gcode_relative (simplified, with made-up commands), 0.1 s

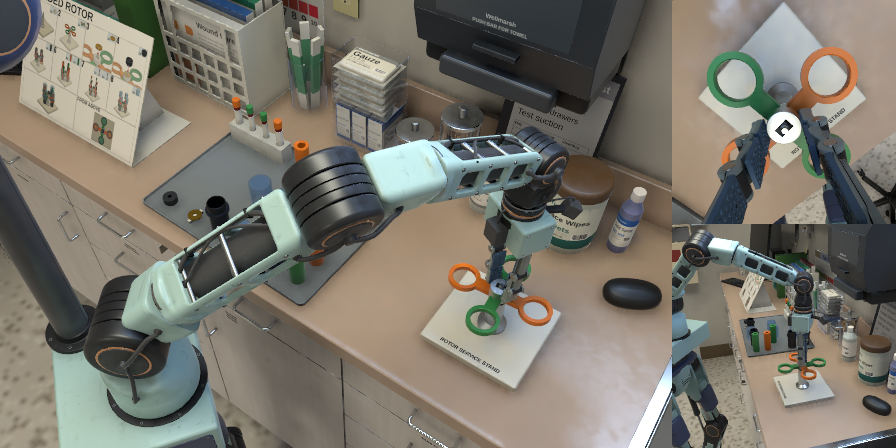R 610 -6 143, -2 -2 -100, 9 -100 1, 34. Base. Camera 145 -570 1077, 20 63 -75, 94 -33 -3

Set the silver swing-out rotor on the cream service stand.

G91 G1 X-0.6 Y0.7 Z-3.0 A0.0 B0.0 C0.0 S26.2
